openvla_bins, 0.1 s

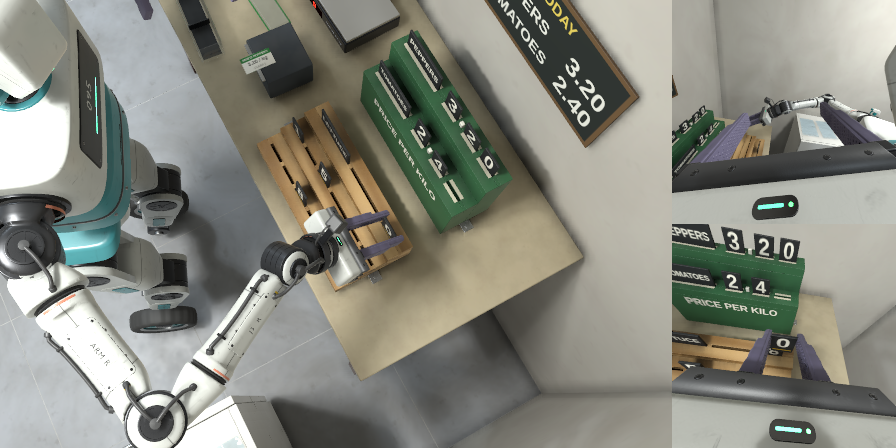R 99 9 1181, 70 -21 68, 48 85 -23, 44. L -211 -327 912, 42 91 -4, -81 35 -47, 128. Base. Camera 1312, 2 -27 -96

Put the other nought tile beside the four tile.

142 117 124 127 125 129 66 128 128 128 128 128 128 255 128 128 128
